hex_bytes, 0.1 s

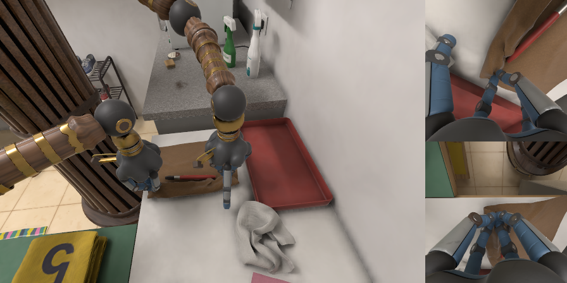R -227 554 331, 0 100 0, 64 0 77, 0, tips 0 -10 180, 10 -2 180, 1 8 183, -12 -4 181. L 23 555 371, 0 100 1, -100 0 8, 0, tips 0 12 182, 116 0 177, 0 -5 182, -116 0 177. Base. Camera 1419, -4 74 68, 100 5 0

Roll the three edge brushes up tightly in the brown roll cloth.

800800800800800800FFF800800800800800800800800800800800800800800800800800800FFF800800800800800800800800800800800800800800800
